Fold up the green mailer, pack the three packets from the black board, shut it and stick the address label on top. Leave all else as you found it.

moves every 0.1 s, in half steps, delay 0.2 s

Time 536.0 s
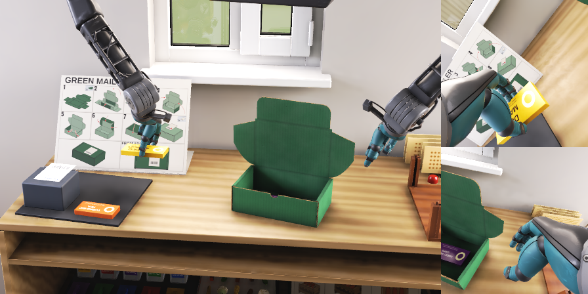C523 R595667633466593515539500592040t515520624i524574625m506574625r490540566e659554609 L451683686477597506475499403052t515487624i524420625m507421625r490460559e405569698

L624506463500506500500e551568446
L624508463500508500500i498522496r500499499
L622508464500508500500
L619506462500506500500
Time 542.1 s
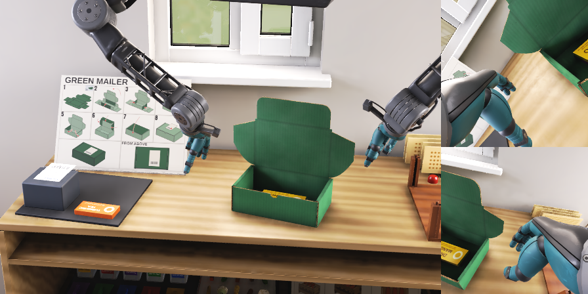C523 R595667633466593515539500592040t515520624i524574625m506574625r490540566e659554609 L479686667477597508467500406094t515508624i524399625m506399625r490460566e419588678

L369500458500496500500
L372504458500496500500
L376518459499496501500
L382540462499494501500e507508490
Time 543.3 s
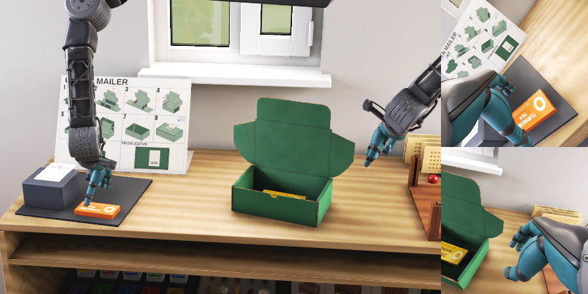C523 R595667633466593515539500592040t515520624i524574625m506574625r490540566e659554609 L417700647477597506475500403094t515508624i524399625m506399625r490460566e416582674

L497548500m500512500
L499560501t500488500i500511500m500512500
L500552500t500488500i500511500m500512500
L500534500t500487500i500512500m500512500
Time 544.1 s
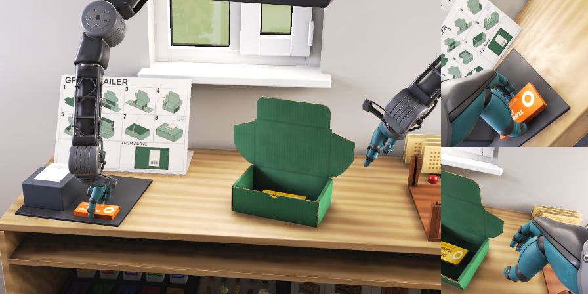C523 R595667633466593515539500592040t515520624i524574625m506574625r490540566e659554609 L417711648477597507475501403054t515487625i524417626m506420626r490460566e426591669

hold
Li500512500
hold
Li500512499
Lt500499500i500504499m500501500
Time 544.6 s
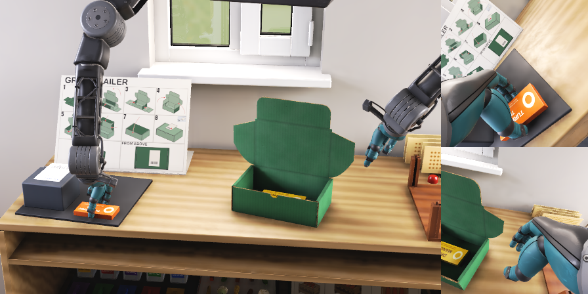C523 R595667633466593515539500592040t515520624i524574625m506574625r490540566e659554609 L417711648477597508475502403056t515490625i524419627m506418626r490460566e426591669

Lt501482498i499510498m500509498r500500499
Lt502467493i498518496m499516496r500500497
L498506496496502502500t503459488i498525495m499520494
Lt503463489m499521494r500500497
Lt503462488i498527494m500524493r500500497
Lt502463488
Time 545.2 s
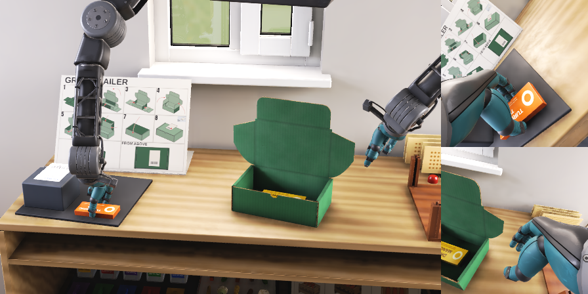C523 R595667633466593515539500592040t515520624i524574625m506574625r490540566e659554609 L417712648477597508474502403050t516484624i523419625m506420625r490460563e427591669

Lr500500497
L501478493r500499497
L506434494
L511402505t503460487i498523495m499521493r500499498
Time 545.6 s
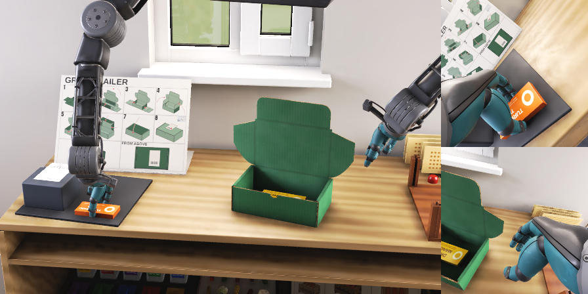C523 R595667633466593515539500592040t515520624i524574625m506574625r490540566e659554609 L417712648477597508474502403049t516483624i523419625m506420625r490460560e426591669

L543398519
L581404525500502500500t503459487r500499498
L608426534501504499500
L620452542501506499500e489492526
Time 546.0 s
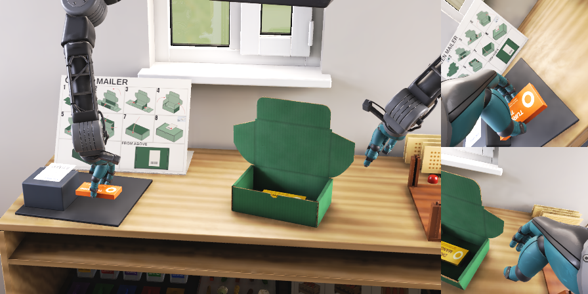C523 R595667633466593515539500592040t515520624i524574625m506574625r490540566e659554609 L421694649476597506474499403049t515486624i523422625m506422625r490459557e412578677

L628478545501506499500e505516513
L633496546501504499500e517530497
L633504543500504500500e525538488
L631506545500506500500e532544486
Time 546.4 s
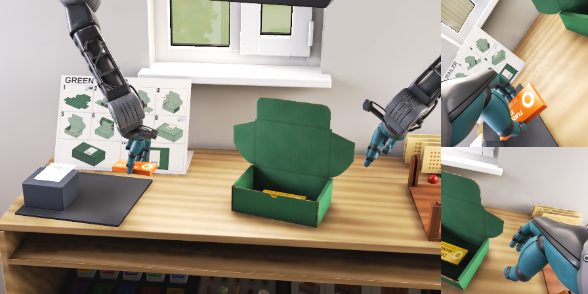C523 R595667633466593515539500592040t515520624i524574625m506574625r490540566e659554609 L447683658477597507471500404049t514486624i523422625m506422625r490458556e409575683

L631506545501506499500
L633506541501504499500
L635506526501504499500
L635506509500504500500
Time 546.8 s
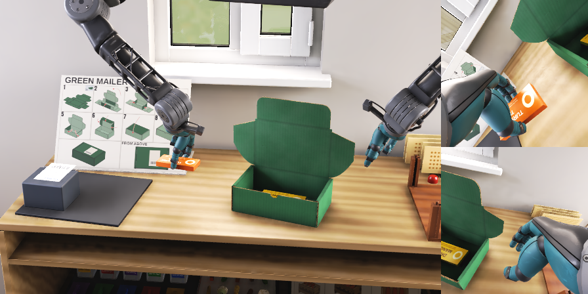C523 R595667633466593515539500592040t515520624i524574625m506574625r490540566e659554609 L476684667477597508467500405049t514486624i523422625m506422625r490458556e416584680

L634506487500504500500e584558461
L634506470499504499500e595554458
L632508460499504499500e605546454
L632508457e612538455
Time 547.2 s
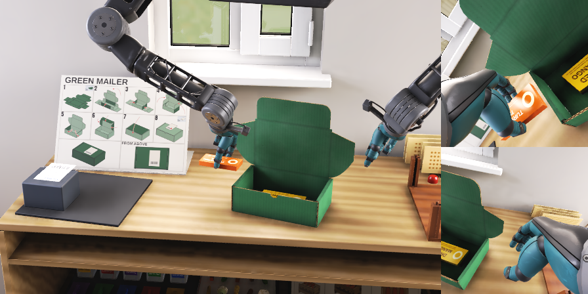C523 R595667633466593515539500592040t515520624i524574625m506574625r490540566e659554609 L505686670477597509465500406049t514486624i523422625m506422625r490458556e431597671

L633506459501504499500
L624506463
L574504477
L524500492
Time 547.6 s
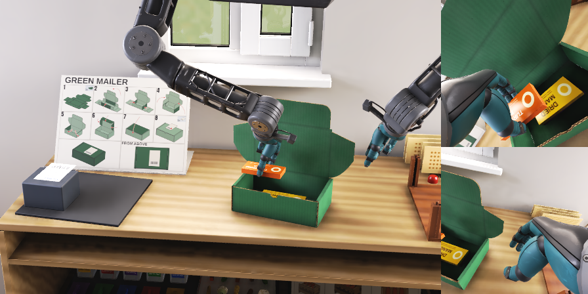C523 R596667633466593515539500592040t515520624i524574625m506574625r490540566e659554609 L535687661477597510462500407049t514486624i523422625m506422625r490458556e456605662

hold
hold
hold
hold
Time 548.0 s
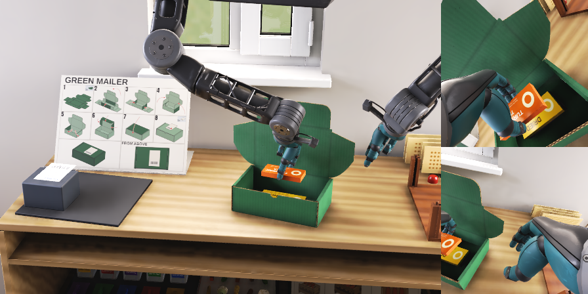C523 R595667633466593515539500592040t515520624i524574625m506574625r490540566e659554609 L544688658477597510462500408049t514486624i523422625m506422625r490458556e466606659

hold
L497500500
hold
hold
hold
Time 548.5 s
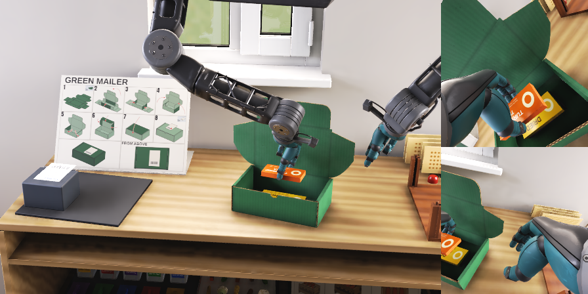C523 R596667633466593515539500592040t515520624i524574625m506574625r490540566e659554609 L544688658478597510462500408049t514486624i523422625m506422625r490458556e465606659

L504534507
L507566515
L507572515
L503564506
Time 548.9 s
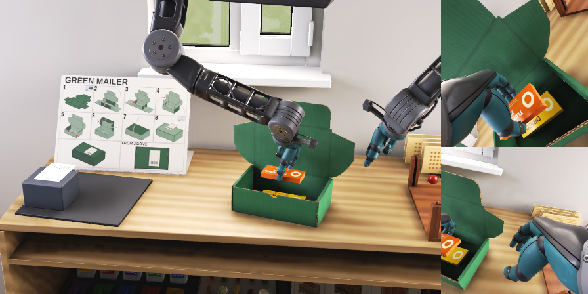C523 R595667633466593515539500592040t515520624i524574625m506574625r490540566e659554609 L544691658478597510462500408049t514486624i523422625m506422625r490458556e466607660

L500546500
L501526501
L500512500
hold
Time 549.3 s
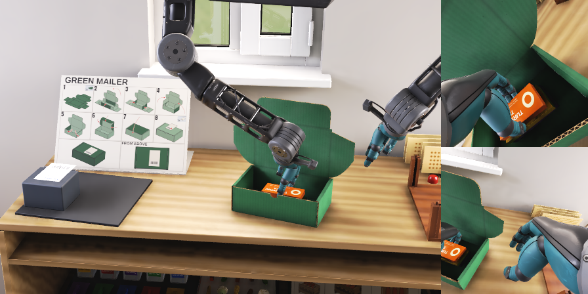C523 R596667633466593515539500592040t515520624i524574625m506574625r490540566e659554609 L545704660478597510462501408049t514486624i523422625m506422625r490458556e474609662

hold
R488468541504500501500e520498528 Lt503468492i499517497m500515495r500499500
R475434581509498503500e537494551 Lt501489499i500506500m500505499
R473422598511498503500e537490554 Lt500501500i500499500m500499500r500501500
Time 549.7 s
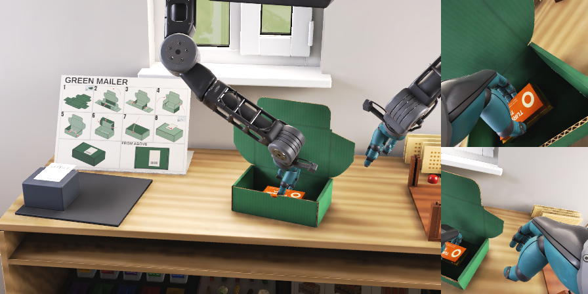C523 R595667633466593515539500592040t515520624i524574625m506574625r490540566e659554609 L545706660478597510462500408049t514486624i523422625m506422625r490458556e475609662

R467426593511500503500e525492538 L499498501t500503500i500497500m500497500r500501500
R450438590507500501500 L496484502499500499500t500504500i499495500m500495500
R434454581504500501500 L493468502496500493500t500505500i500493500m500493500r500501504
R453474549 L479468502487502471500t500503500m500495500r500501505
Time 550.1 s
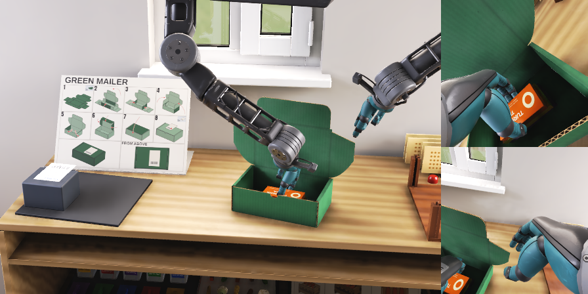C523 R590653650464591520539495592040t515520624i524574625m506574625r490540566e666552619 L545706660478597510462500408053t514488624i524421625m506421625r490458556e475609662

R483492517 L466474506479502450500t501500500i500499500m500499500r500501505e377496548
R497500503 L458478510476500441500i500502500r500501506
L462482508477500443500t500498500m500502500
L477490503485500464500r500500504
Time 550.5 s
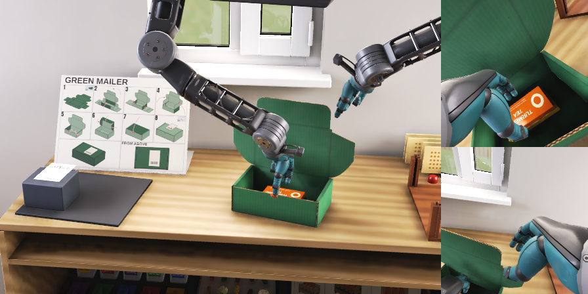C523 R580645664464591522539493592040t515520624i524574625m506574625r490540566e664556617 L542700661498600501461500408064t515493624i523414625m506414625r490459561e457608667

Lt500499500
hold
L500500500
R496500502t500505500i500495500m500495500 L499500501500500500500t500494500i500506500m500506500
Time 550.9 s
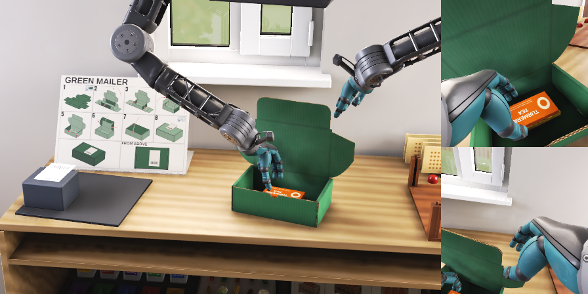C523 R580645664464590523539492592040t515520624i524574625m506574625r490540566e664556617 L538697661525596489462500408060t515491624i523416625m506416625r490460566e443606675

R478504512 L500502500t500488500i500512500m500512500
R458508524499500501500i500495500 L500506500t500488500i500512500m500512500
R448510528t500504500i500495500m500495500 L497506500t500489500i500512500m500512500
R454510525t500504500i500495500m500495500 L500506500t500490500i500512500m500512500
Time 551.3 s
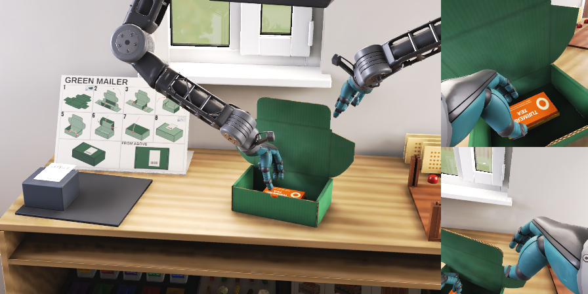C523 R580645664464590523539492592035t515522624i524572625m506572625r490540566e663558615 L538697661525596489462500408054t515488624i523419626m506419625r490460566e443606675

R471506516499498501500t500504500i500495500 L500506500t500491500i500506500m500505500
Rt500504500i500495500m500495500 L500506500t500497500i500505500m500505500
R500498500500500500500t500504500i500495500m500495500 L500506500t500496500
Rt500504500i500495500m500495500 L500508500t500497499i500503499m500503499
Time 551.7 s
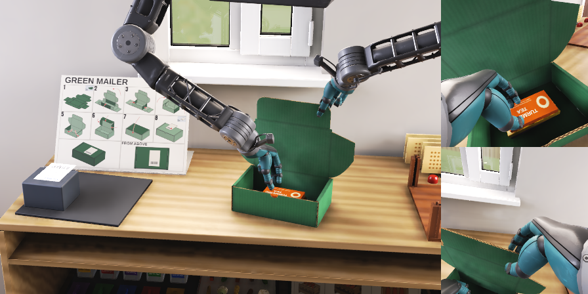C523 R569647670463590522538494592023t515527624i524565625m506565625r490540566e655566610 L537698661525596489462500408022t515473625i523436626m506436625r490460566e444606675

Rt500504500i500495500m500495500 L500512500t501487497i499507498m500507498r500500498
Rt500504500i500494500m500495500 L501518501t500496499i500502499m500502499r499500500
Rt500504500i500494500m500495500 L500522500t501491498i500504499m500504499r500500498
Rt500505500i500494500m500495500 L500522500t499505501i501496501m500497501r500500501
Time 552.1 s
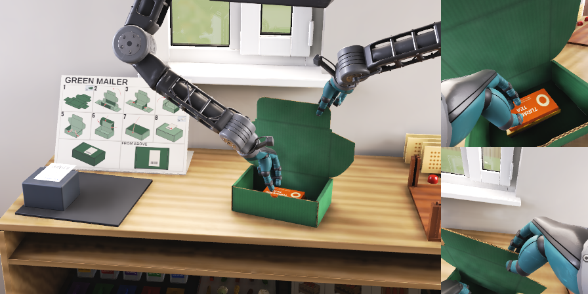C523 R569647670463590522538494592013t515532624i524559626m506560625r490540566e655566610 L537700661525596489462500408013t515467624i523439625m506439625r490460566e445607676

Rt500505500i500495500m500495500 L499514499t499505502m500496502
Rt500505500m500495500 Lm500493504
Rt500506498i498495498m500497499 Lt499507502m500492505r500500501
Rt502521491i496488495m499492495r500501498 Lt499509502m500491505
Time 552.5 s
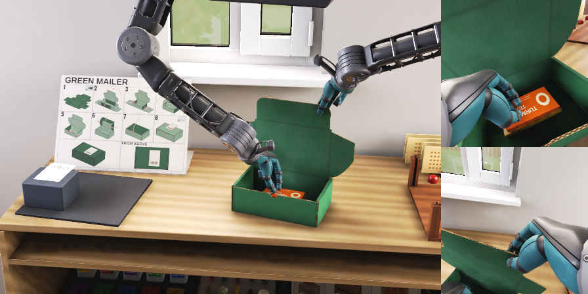C523 R569647670463590522538494592002t515537625i524553626m506554625r490540566e655566610 L538703662526596490462500408007t516463623i524439625m506443622r490460565e447607676

R499502499501500499500t504534482i495482491m498486490r500500497 Lt499510502m500490505
R498502493514500494500t505537479i495480490m498484489 Lt499510502m501489506
R498504487527500489500t505537479i495479489m498483489r500500497 Lt499510502m501488506
R497506486532500486500m497483490r500500497 Lm501487506
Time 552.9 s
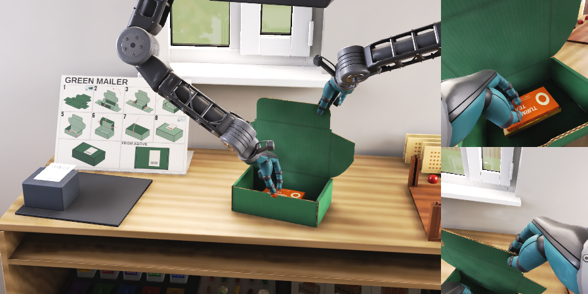C523 R569647670463590522538493592000t515539624i523551626m507552624r490541564e655567610 L538703662526596490462500408010t516465623i524438625m506443622r490460566e447607675

R497506489534500485500t505536480i495478489 Lt498508501m501487506
R497510492534500485500r500501497 Lt498508501m501486506
R500514494534500485500 Lm501485507
R500520497534500485500
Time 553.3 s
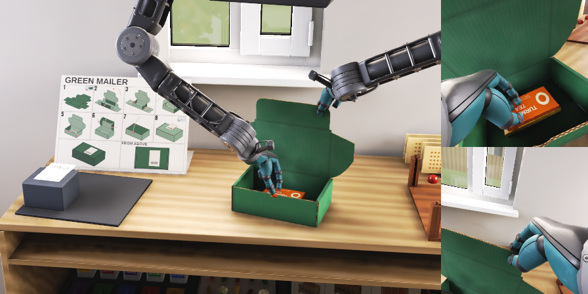C523 R568648668471586542537469588000t516540623i524552626m506551624r490540561e650570607 L538703661526596490462500408014t516468624i524438625m506442623r490460566e447607675

R501526501534500485500t503534481i493476488r500501498 Lt499498500i500501500m500494504
R503532503534500485500t504535480i494477489r500501498 Lt500490498i499504499m500500501r500500498
R503538506532500484500 Lt502482495i499506498m500503499r500500497
R505548513532500484500 Lm500502500
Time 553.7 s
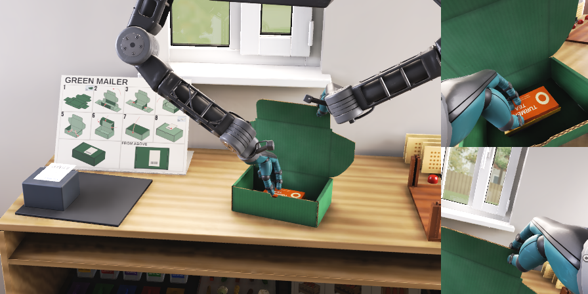C523 R568648668480575563533444576000t517542623i524553626m506552625r490541558e643576605 L538703661525596490462500408019t515474625i524438625m506441623r490460566e447607675

R510552521531500485500 Lt501486496i500502499r500500497
R515556534529498487500 L499510504m500500502r500500497
R519558543525500488500 Lt501489497
R518558542520500491500t506537478i495480490r500501499 Lt501490498i500499501r500500497
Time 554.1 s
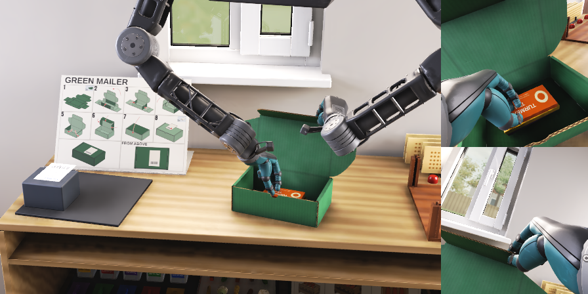C523 R569655670488558580525423559000t515541623i523552626m506553625r490542557e635586606 L538703661525596489462500408011t515469624i523443623m506444621r490460563e447607675

R515552531514500491500 Lt501491498m500497503
R509534517 Lt501493498i500498501m500496503r500499497
R503518503499498499500 Lt500495499m500495504
R500510497496498502500 Lt500497499i500498500m500494503r500499499
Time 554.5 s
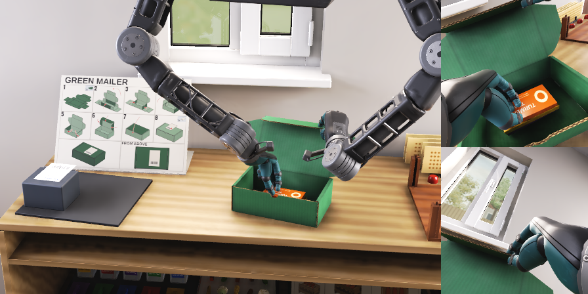C523 R573665679492543590519412543000t515540624i524552626m506555626r490543556e627597612 L538703661525596489462500408009t515468624i523442624m506446621r490460559e447607675

Lt500498500i500498501m500494504r500499501
Li500498501m500493504r500500503
Lt500499500
L500500500500500500500i500499500r500501503
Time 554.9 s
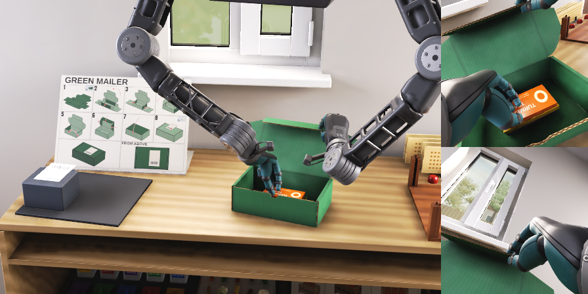C523 R573666680492541591518411542000t515540624i524552626m506555626r490543556e626598613 L538703661525596489462500408011t515469624i523440625m506446621r490458558e447607675

Lr500501503
Lt500498500
R498508493 Li500501500m501496503
Rt508537478i495481491m498479488 L499500499
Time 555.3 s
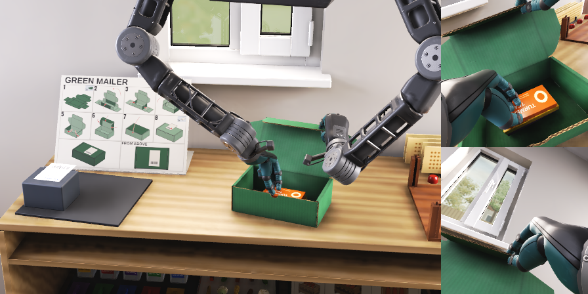C523 R573666680492541591518411542000t515540624i524552626m506555626r490543556e626598613 L538703661525596489462499408012t515468624i523439625m506444622r490459561e447607675

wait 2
L500502500
Rt507536479i495482491m497480488
R493496485492500503500t503519492i497491496m498490495 Lt501500500i500498500m500495502r500500501
R485480469485500505500t500499500i501500500m500500501 Lt500506500i501493500m500489502r500500502
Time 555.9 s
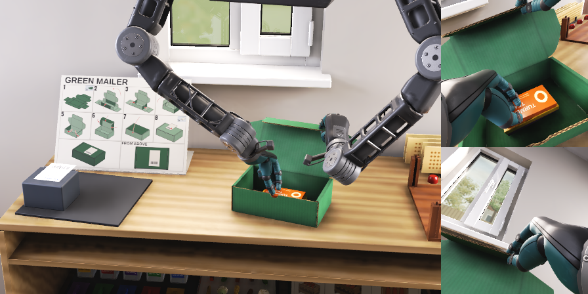C523 R573666680492541591518411542000t516540624i524552626m507555625r490543556e626598613 L538703661525596489462500408011t515468624i523440625m506444623r490459563e447607675

R481470457480498506500t500497500i501502500m500502500 Lt500511500i501488500m500484502r500500503
R479468458479498508500t501496500i500504500m501504500 Lt500512500i500488500m500484502
R481468462482500508500t501489500i501516500m500511499r500499503 Lm500485502
R482470461483500509500t500480500i500523498m500519499r500499505 Lm500487502
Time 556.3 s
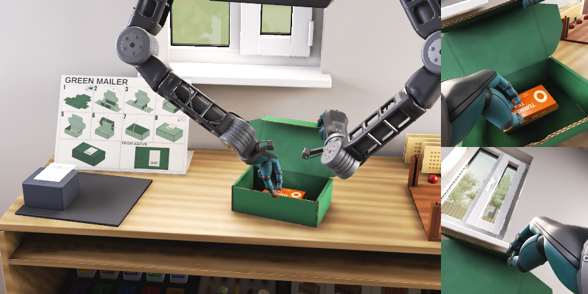C523 R571662674491548587520415549002t515538624i525553626m507556626r490543556e629593609 L538703660525596489462499408022t515472625i524434625m506438623r490460565e447607675

R485472461485500507500t500484500i500521497m500522498r500499505 Lm500489503
R488472461487500505500t499491500i499510499m499513500r500499505 Lm500490503
R498468456490500504500i499501500m499502500r500499505
R507458449492500503500i499497501m499496501r500499504
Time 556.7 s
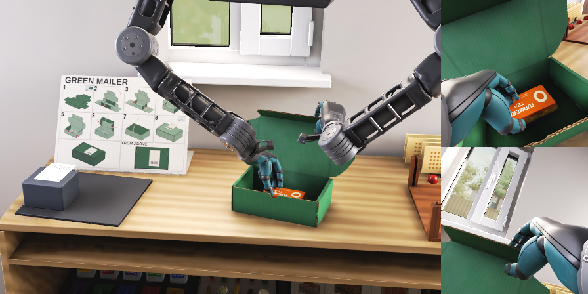C523 R567656665488559580525424560037t515521624i525574625m507574625r490542560e632586604 L538702660526596489462500408039t515480624i523426625m506427624r490459566e447607675

R522462457486500506500m500495501r500499503 L496482499
R532480478478500509500i500499501 L487446493m500494503
R542494496472500512500 L465430499500500497500m500503500
R547502503471500513500 L437440514498500493500m500506499
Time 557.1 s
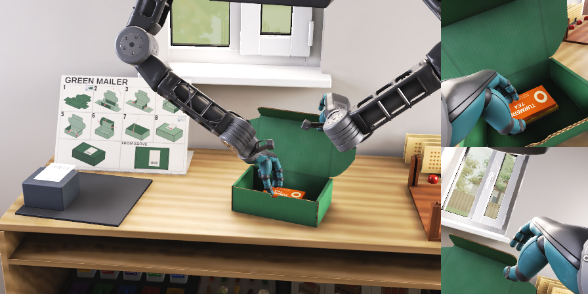C523 R568648655485565574528431566041t515519624i523574625m506575625r490541565e638577601 L537701660526596489462500408043t515480624i523426625m506420626r490459566e445607675

R547504506469502512500 L417454529497500492500m500506498
R548504507468502514500 L409464535496500490500
R548506504468500514500 L406470538496500490500m500502500
R550506506469500512500 L408472539497500489500m500501500e431442567
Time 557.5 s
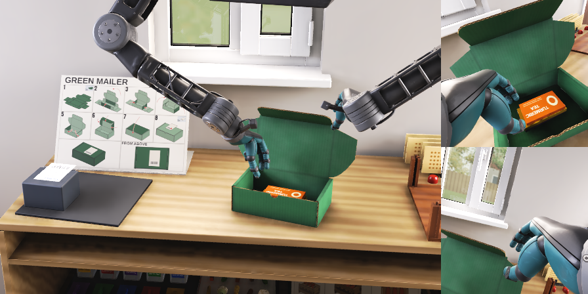C523 R578648655479579558533450580040t515519624i524574626m506574626r490540566e650567605 L526688663529595488462500408041t515481624i523426625m506424626r490459566e430598680

R550506506469500512500 L416466545496500490500
R548506507468500514500 L428456553496500490500
R546508510468500514500 L456444560
R537510510469500512500 L487434565500500497500
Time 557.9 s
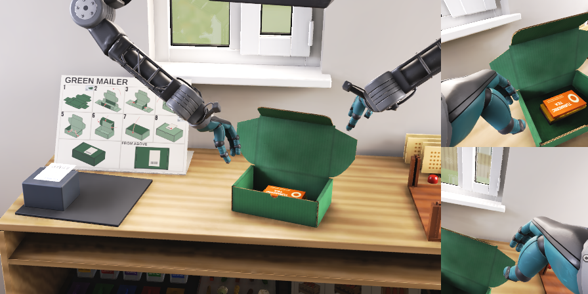C523 R588650655470588537537475589040t515519624i524574626m506574626r490540566e662556614 L506680671536592485461500408040t515481625i523426625m506426625r490459566e414585693

R518522525476500508500 L512428569
R491542547487500505500 L517428569
R480538544 L530444562
R488518522 L549470547
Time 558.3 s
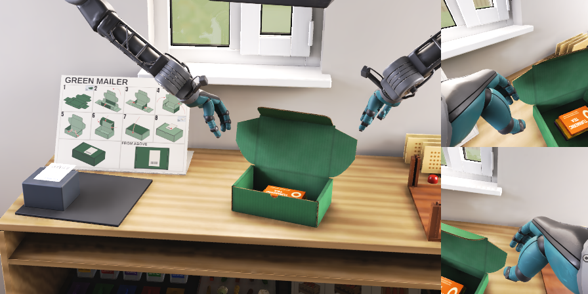C523 R596652656462591519538497592040t515519624i524574626m506574626r490540566e670548624 L501668684539591484461500408040t515481625i523426625m506426625r490459566e406572705

L549490527
L523498511
hold
hold
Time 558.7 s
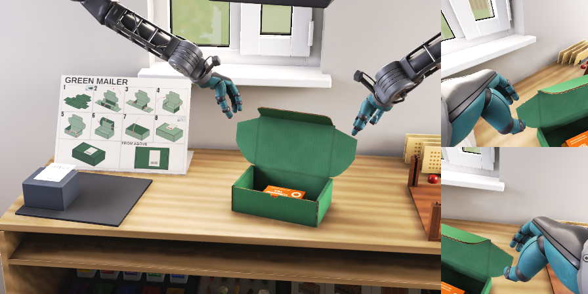C523 R593658663461591516538500592040t515519624i524574626m506574626r490540566e667553621 L511658696539591483461500408040t515481625i523426625m506426625r490459566e406572708

hold
hold
R501528523500502500500t500504500i500494500m500494500 L517530514500496500500t500495500i500504500m500505500
R498556545 L535558525500492500500
